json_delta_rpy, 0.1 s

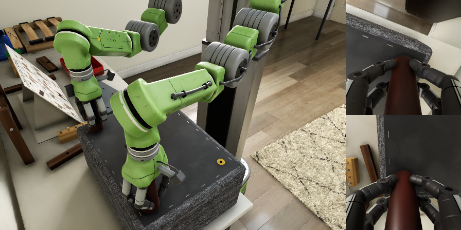R 577 -95 237, 0 0 -100, 20 98 0, 18, tips 20 -16 146, 18 18 146, -18 17 146, -18 -17 146. L 663 223 237, 0 -1 -100, 100 7 0, 19, tips 20 17 146, 18 -18 146, -18 -17 146, -18 16 146. Base. Camera 880 478 744, -59 -50 -64, -64 77 0

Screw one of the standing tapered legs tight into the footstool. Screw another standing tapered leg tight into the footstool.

{"right": {"rotation": {"roll": 0.0, "pitch": 0.0, "yaw": -12.8}, "grip": 0.02}, "left": {"position": {"x": 0.4, "y": -0.8, "z": -0.1}, "rotation": {"roll": 0.0, "pitch": 0.1, "yaw": -13.2}, "grip": 0.03}}
